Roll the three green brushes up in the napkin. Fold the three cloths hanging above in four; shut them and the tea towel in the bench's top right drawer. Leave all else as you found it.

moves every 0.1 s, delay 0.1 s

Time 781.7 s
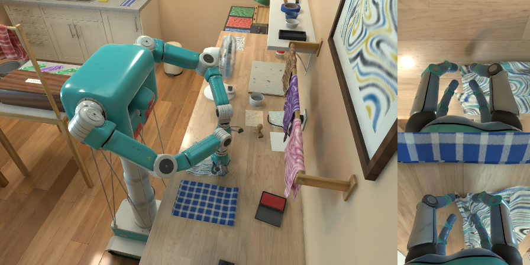C543 R516764471501600500445500583044t500471623i528500623m500528623r471500623e456708430 L520766517500600500555500417034t500524623i523500623m500477623r477500623e498685580

hold
R499501500 L500500500
R499504500 L500502500
R499505501 L499504500
R499505501 L499504499
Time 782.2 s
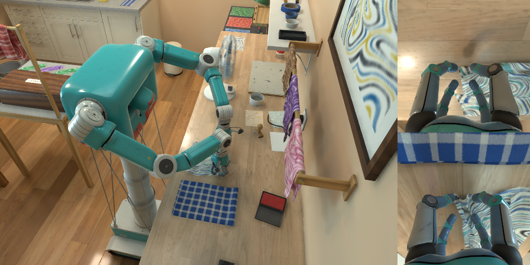C543 R516766471500600500445500583044t500471623i528500623m500528623r471500623e456708430 L521767516500600500555500417034t500524623i523500623m500477623r477500623e498685580

R499505501500500501500 L500504499
R499506501 L500504499
R499504501 L499503499
R499503500 L499503500
R499502500 L499502500
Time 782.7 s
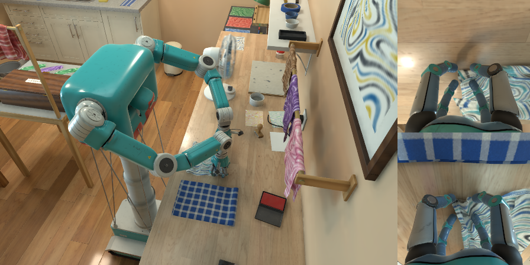C543 R516769472499600500445499583044t500471623i528500623m500528623r471500623e456709432 L521770516500600500555500417034t500524623i523500623m500477623r477500623e498687579

R499502500 L499502500
R499501500 L499501500
R499500500
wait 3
Rm500501500
Rt500506500i495500500m500495500r504500500 Lt500495500i496500500m500504500r504500500
hold
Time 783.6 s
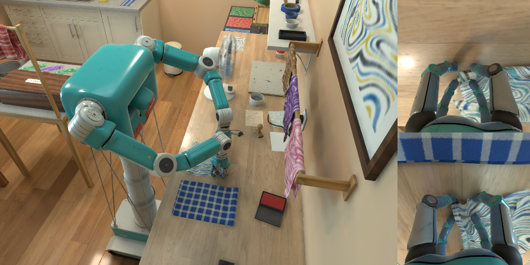C543 R516770472500600500445500583043t500471623i528500623m500528623r471500623e456709432 L521771516500600500555500417034t500524623i523500623m500477623r477500623e497688578

Rt500506500i495500500r504500500 Lt500495500i496500500m500504500r504500500
Rt500506500i495500500m500495500r504500500 Lt500495500i496500500m500504500r504500500
Rt500506500i495500500m500495500r504500500 Lt500495500i496500500m500504500r504500500
Rt500506499i495500500m500495500r504500500 Lt500495500i496500500m500504500r504500500
Rt500506500i495500500m500495500r504500500 Lt500495500i495500500m500505500r505500500
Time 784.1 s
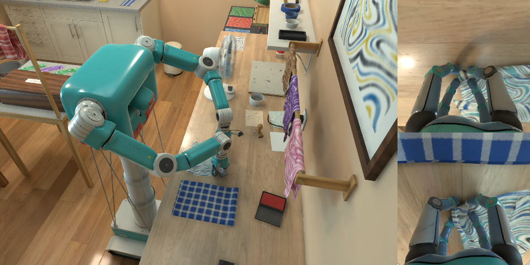C543 R516770472500600500445500583028t500480624i521500623m500522623r477500623e456709432 L521771516500600500555500417020t500516623i518500623m500482623r482500623e497688578

Rt500505500i495500500m500495500r504500500 Lt500495500i495500500m500505500r505500500
Rt500505500i495500500m500495500r504500500 Lt500495500i495500500m500505500r505500500
Rt500505500i495500500m500495500r505500500 Lt500495500i495500500m500505500r506500500
Rt500505500i495500500m500494500r505500500 Lt500494500i495500500m500505500r506500500
Rt500505500i494500500m500494500r505500500 Lt500494500i495500500m500505500r507500499
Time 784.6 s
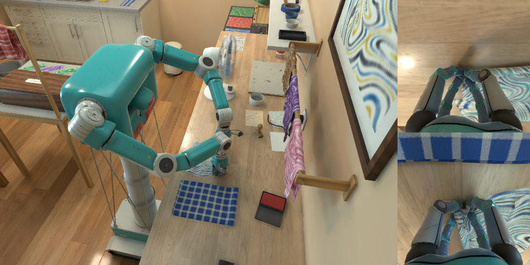C543 R516770472499600501445499583015t500488623i515500623m500516623r482500623e456709432 L521771516500600500555500417007t500509624i512500623m500489623r487500624e497688578

Rt500505500i494500500m500494500r505500500 L500500501t500494500i494500500m500506500r508500499
Rt500505500i494500500m500493499r505500500 Lt500492498i493500499m500507499r504500498
Rt500506500i494500500m500498499r505500500 Lt500497498i491500501m500509501
Rt500506500i492500501r506500500 Li490500500m500510500
Rt500506499i491500501r507500500 Lt500493497i490500497m500508495r508500497
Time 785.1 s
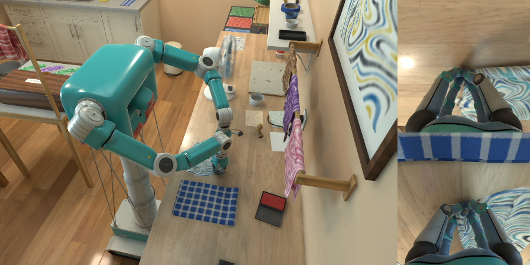C543 R516770472499600501445499583005t500494625i509500625m500512624r488500624e456709432 L521770516500600500555500417001t500505625i509500626m500491627r489500625e498687578

Rt500502498i491500499r508500499 L499504502500500500500t500488494i486500489m500514489r514500493
Rt500507496i491500497m500496498r506500497 Lt500484491i480500484m500520484r520500489
Rt500513494i486500493m500490496r513500493 L499503501t500483490i479500483m500522484r521500487
Rt500517491i479500488m500484492r518500489 Li479500485
Rt500519489i476500485m500481489r521500486 Lt500484491
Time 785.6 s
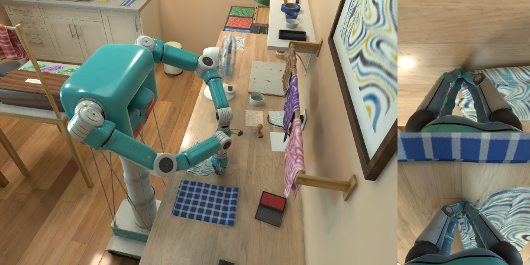C543 R516769472499600500445499583005t500494626i506500627m500512624r490500625e456709432 L521770516500600500555499417000t500504625i506500625m500492626r491500624e498688579

Li480500487r516500490
Rr520500487
hold
hold
Lm500522486
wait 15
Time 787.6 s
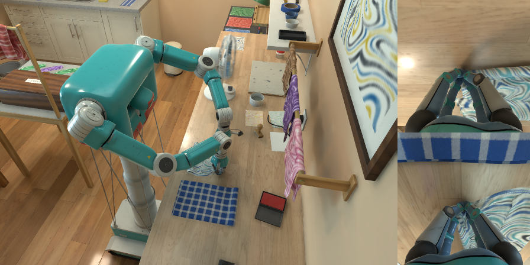C543 R515769472499600500445499583003t500495626i505500627m500511623r491500625e456709432 L521770516500600500555500417000t500505625i506500625m500492625r494500622e498688579

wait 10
R501501499499500499500 L500499500500500499500
R502498498499500498500 L502497500500500498500
R503496497500500497500 L503495500499500498500
R503494497500500497500 L503494500499500498500
R503494498499500497500 L503495500500500497500
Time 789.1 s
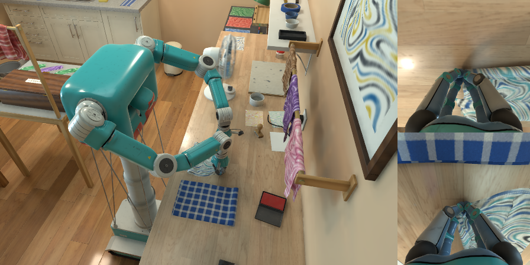C543 R516769471501600500445501583003t500495626i505500627m500511623r491500625e456709431 L522770516502600499555498417000t500505625i506500625m500492625r494500622e498687579

R503496498499500497500 L505496501500500497500
R504497497500500497500 L506497501499500497500
R505498496500500497500 L507497501499500497500
R505498497499500496500 L506497500499500497500
R505498497 L506497501499500497500
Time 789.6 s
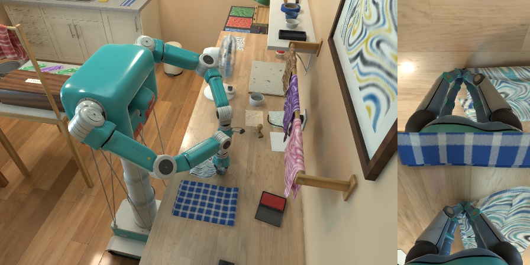C543 R519767470507600499445504583003t500495626i505500627m500511623r491500625e456709430 L525768516507600498555495417000t500505625i506500625m500492625r494500622e498686580

R503498498499500498500 L503498501500500498500
hold
hold
hold
R503499499500500498500 L504499500499500497500
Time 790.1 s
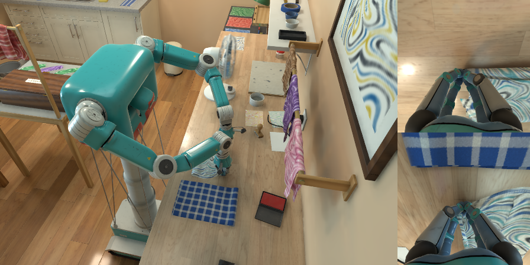C543 R521767469510599498445507583003t500495626i505500627m500511623r491500625e456708430 L527768516510599498555493417000t500505625i506500625m500492625r494500622e498686580

R508499498501500495500 L510499500498500495500
R511499498501500494500 L512499500498499495500
R511499498500500494500 L512499499498499495500
R511499498500500494500 L511499499498500494500
R511499498500500494500 L511499499499500494500
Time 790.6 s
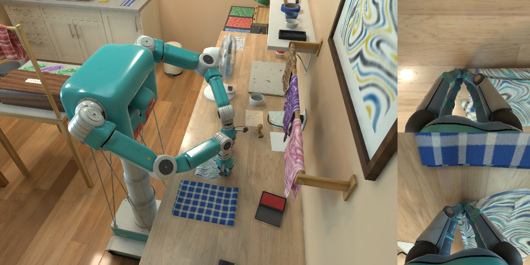C543 R525767468517598499446511583003t500495626i506500627m500511623r491500625e456708429 L532768516517598495555486417000t500505625i506500625m500492625r494500622e498686580

R511499497500500494500 L511499499499500495500
R511499498501500494500 L511498499498500495500
R511499498501501494500 L511499500498500495500
R510499498500501494500 L512499500498500494500
R510499498500500494500 L512499499498500494500
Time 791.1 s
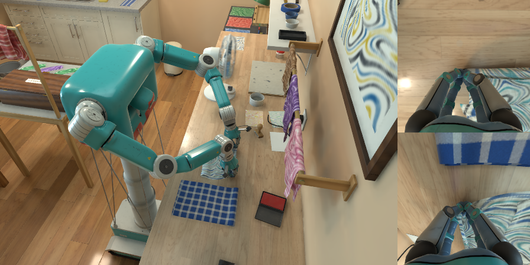C543 R532768467528596500448516584003t500495626i506500627m500511623r491500624e456708429 L538768515526596492553479418000t500505625i506500625m500492625r494500622e498686580

R511499498500500494500 L512499499498500495500
R511498497501500494500 L511499498498500495500
R511499497501500494500 L511499498498499494500
R511499497501501494500 L512499498498499494500
R511499498501501494500 L512499498497500494500
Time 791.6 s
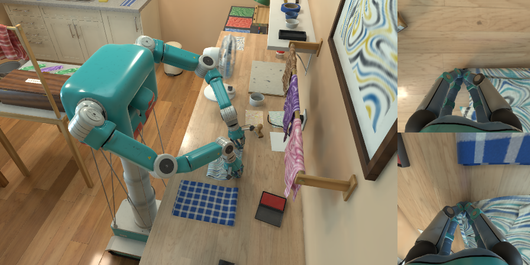C543 R539768466538592500450520584003t500495626i506500627m500511623r491500624e457708430 L546768514536593488550470419000t500505625i506500625m500492625r494500622e498687579

R512499497501501493500 L512498499497500494500
R512498497501501493500 L513498499498499494500
R511498497501501493500 L513499498498499494500
R511499498501500494500 L512499498497500494500
R511499498501500494500 L512498498497500494500
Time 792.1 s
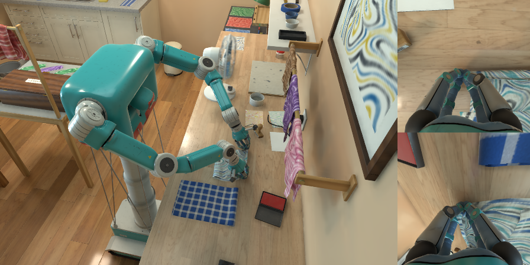C543 R546767464549587501454524585003t500495626i506500627m500511623r491500624e457707431 L553768512546588485548462421000t500505625i506500625m500492625r494500622e497689578

R511498498501501493500 L512498498497500494500
R511499497501501494500 L511499497498500495500
R510499497501501495500 L511499498498499495500
R510498498501501495500 L511499498498499495500
R509498498501501495500 L510499499498499495500
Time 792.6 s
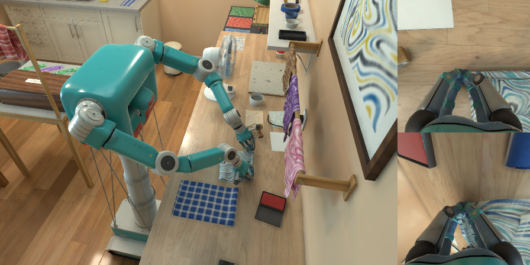C543 R552768463558582502458528586003t500495626i506500627m500511623r491500624e458706433 L560768511554582481544453423000t500505625i506500625m500492625r494500622e496691576

R509499498501501495500 L510498498498500496500
R510499498501501495500 L510498498498500496500
R510499498500501495500 L510498499498499495500
R508498498500501495500 L509499499498499495500
R505498498 L505499499
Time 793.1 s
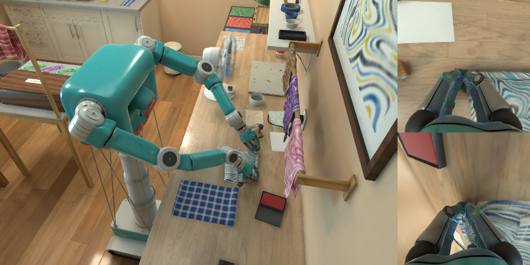C543 R558768462565576502462530588002t500495626i506500627m500511623r491500624e459705437 L566768510561577479541447425000t500505625i506500625m500492625r494500622e495693573

R501499499
hold
hold
hold
R497496500 L497496501500500501500
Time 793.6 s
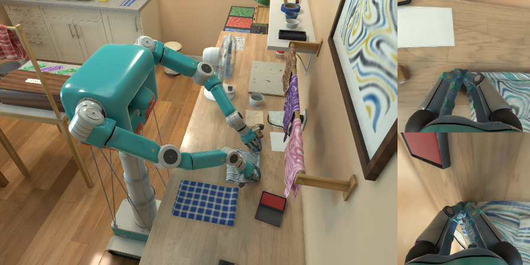C543 R560768462567574502463531588002t500495626i506500627m500511623r491500624e460704438 L568768510563575478539445426000t500505625i506500625m500492625r494500623e495694572

R495493501501499501500 L495493501500500502500
R494492501501499502500 L494492501500500502500
R494493500500499502500 L493493501500500502500
R493494501500499503500 L492494501501501502500
R492495501500500503500 L491495502501501503500
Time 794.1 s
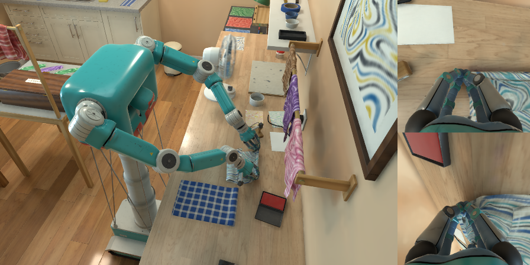C543 R558765462565576503461529587002t500495626i506500627m500511623r491500624e459705434 L565766510560577478541447426000t500505625i506500625m500492625r494500622e496692575

R491496501500500503500 L490496502501500503500
R490496501499499503500 L489496502501500503500
R490496501499499503500 L489496502502500503500
R490496500499500503500 L490497501
R490496501500500503500 L490497501501501502500
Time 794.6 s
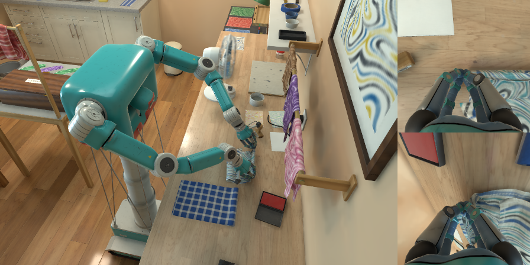C543 R553764463560580503459528587002t500495626i506500627m500511623r491500624e457707430 L560764511556581480543451424000t500505625i506500625m500492625r494500622e497690578

R490496501500499503500 L489497502501501503500
R489497501499499503500 L489496502501500503500
R489498501499500503500 L488497502501500503500
R489498501500500503500 L488498502501500503500
R489497501500499503500 L488498502501500503500
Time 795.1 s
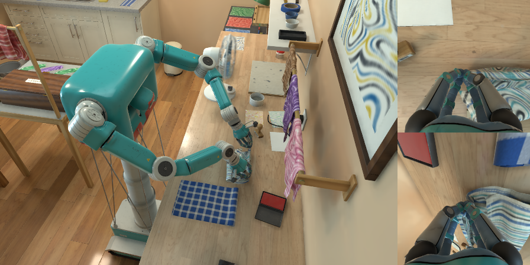C543 R548763463555583503457526586002t500495626i506500627m500511623r491500624e456708427 L554764511551584481545454423000t500505625i506500625m500492625r494500622e497688581

R489498501500499503500 L489498502501500502500
R488498501500500503500 L488498502501500502500
R488498501500500502500 L488498502501501503500
R489498501499500502500 L488498502501501503500
R489498501499500503500 L488498502502500502500
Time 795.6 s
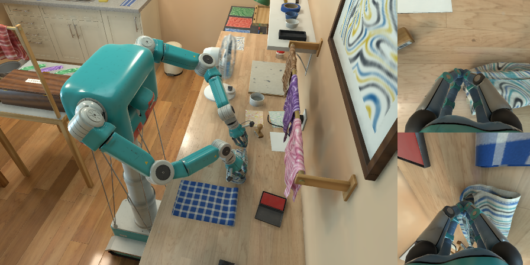C543 R542763464551586503455524586003t500495626i506500627m500511623r491500624e454710424 L548764512547586482547458422000t500505625i506500625m500492625r494500622e497687583

R489498501500499503500 L488499502502500502500
R489499501500499503500 L489498502501500503500
R489499501499500503500 L489498502501500503500
R489498502499500503500 L489499502501500502500
R490498502 L489499502501500502500
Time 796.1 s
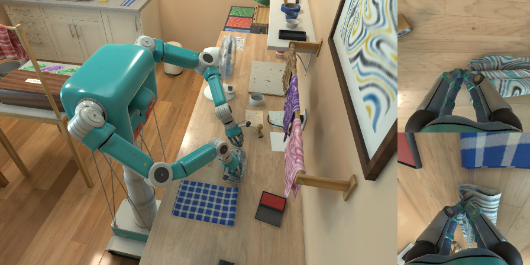C543 R536763465546589502453522585003t500495626i506500627m500511623r491500624e452711422 L542764513543589484548462421000t500505625i506500625m500492625r494500622e498686585

R490499501500500502500 L489499502501500502500
R489499501500500503500 L489499502501500502500
R489499501 L489499502501500502500
R490499501499499502500 L489499502501500502500
R490499501499499503500 L489499502501501502500
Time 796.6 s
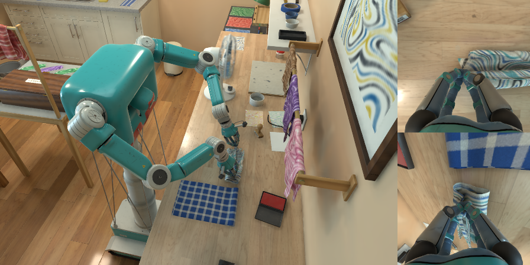C543 R531763465543590502452521585003t500495626i506500627m500511623r491500624e451712421 L537764514540591485550465421000t500505625i506500625m500492625r494500622e497686586

R490498501 L489500502501501503500
R489499501500500502500 L489501502
R490500501500500503500 L489501502501500502500
R490501502499500503500 L490501503501500502500
R490501502499500503500 L490501503500500502500
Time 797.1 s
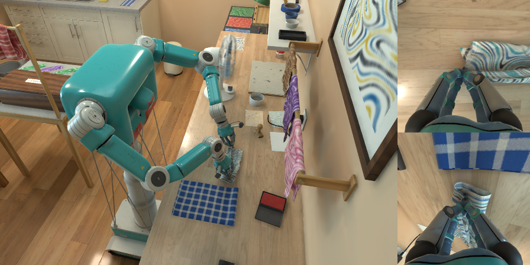C543 R526764466538592502450519584003t500495626i506500627m500511623r491500624e450713419 L531765515536592486550468420000t500505625i506500625m500492625r494500622e497686587

R490501502 L490502502500500503500
R490502501500500502500 L490502502
R491503501500500502500 L490503502501500502500
R492503501500500503500 L491504502501500502500
R492503501501499503500 L493505502501500503500
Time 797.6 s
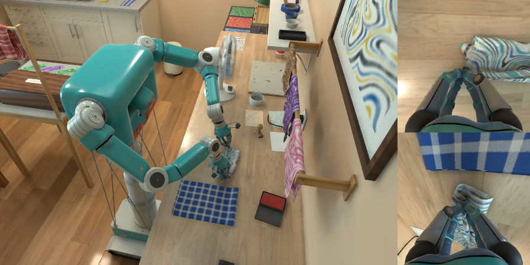C543 R521766467534594501449517584003t500495626i506500627m500511623r491500624e448714419 L526766516532594487551471419000t500505625i506500625m500492625r494500622e497687588

R493504501 L494505502
R495503500500500501500 L496503501500500501500
hold
hold
hold
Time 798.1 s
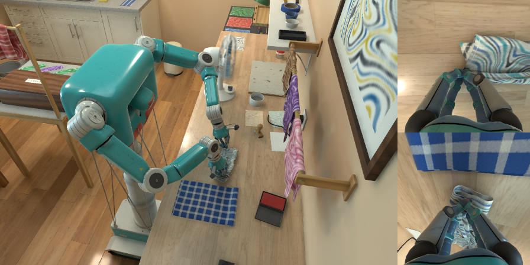C543 R519767467532595502448516584002t500495626i505500627m500511623r491500624e447715419 L524769516529595487552473419000t500505625i506500625m500492625r494500622e496688588

hold
R499500500
hold
R499498499 L500496500
R499494499500500501500 L501492500501500501500
R499491499500500502500 L502488499501500502500
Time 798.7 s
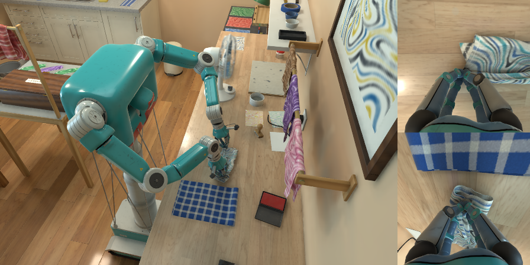C543 R519767467532595502448516584003t500495626i506500627m500511623r491500624e447715419 L524768516529595487552473419000t500505625i506500625m500492625r494500622e496688588

R499489499500500502500 L501488499
R499488499501500502500 L500488499500500502500
R500488499 L501488499
R499489498500500501500 L501488499500500501500
R499489499500499502500 L501489499500501502500
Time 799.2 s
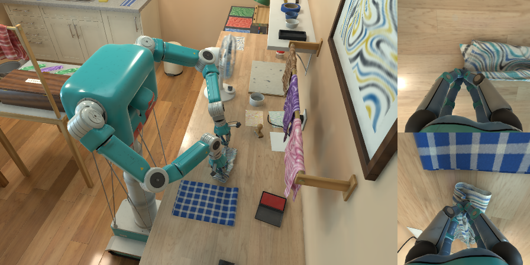C543 R519762467529596503448513584002t500495626i506500627m500511623r491500624e449713418 L525763515526596488553475419000t500505625i506500625m500492625r494500622e498684588

R498489499 L501488499
R498490499500500501500 L501488499501500501500
R498491500500500502500 L501489499501500501500
R498491500 L501490499500500502500
R497492500501500501500 L502490500
